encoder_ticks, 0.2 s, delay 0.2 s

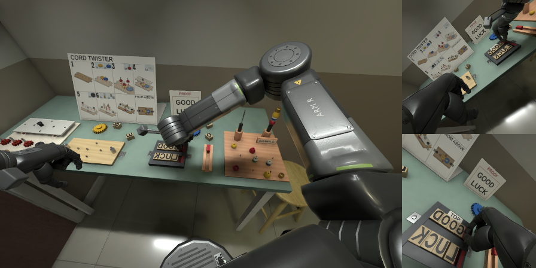R joints 106 20 -122 108 -121 76 -58, 474 -85 39, 0 1 -100, 90 -43 0, 0, tips 15 40 123, 17 52 123, 6 44 72, -9 40 63, -21 39 57. L joints 93 76 -86 130 76 -61 29, 394 241 145, 0 0 -100, -88 48 0, 24, tips 16 -20 124, 16 -73 125, 6 -43 74, -10 -40 66, -21 -39 59. Torso joints 308. Base. Head -20 45. Camera 78 -25 527, 64 -25 -72, -35 -94 1
3251,2275,662,3281,676,2918,1392,0,15,40,123,17,52,123,6,44,72,-9,40,63,-21,39,57,3108,2908,1068,3524,2916,1356,2383,24,16,-20,124,16,-73,125,6,-43,74,-10,-40,66,-21,-39,59,308,0,0,2048,1818,2559

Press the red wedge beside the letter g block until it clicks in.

3240,2271,652,3275,666,2916,1397,4,16,32,125,16,59,126,6,44,74,-10,40,66,-21,39,60,3109,2906,1069,3522,2917,1354,2382,24,16,-20,124,15,-73,125,6,-43,74,-10,-40,66,-21,-39,59,307,0,0,2048,1819,2559
